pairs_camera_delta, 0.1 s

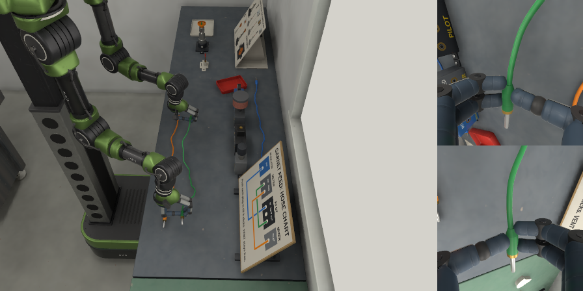R -133 260 1300, 44 67 59, 89 -41 -20, 5, tips 0 -9 124, 12 12 130, -12 13 130. L -128 -115 1628, 48 56 68, -86 17 47, 5, tips 0 9 123, 12 -12 129, -12 -13 130. Base. Camera 1236, 1 -66 -75

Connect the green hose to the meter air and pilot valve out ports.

R: position x=+11 y=-51 z=+17 rotation rx=-5.3 ry=-6.5 rz=-7.0 grip=-5 thumb thumb_x=+0 thumb_y=+15 thumb_z=-10 index index_x=+0 index_y=-17 index_z=-10 middle middle_x=+0 middle_y=-18 middle_z=-11 | L: position x=+11 y=-25 z=-6 rotation rx=+2.7 ry=+9.0 rz=+5.5 grip=-5 thumb thumb_x=+0 thumb_y=-15 thumb_z=-10 index index_x=+0 index_y=+15 index_z=-9 middle middle_x=+0 middle_y=+16 middle_z=-10 | base forward=+0 left=+0 turn_left=+0.0
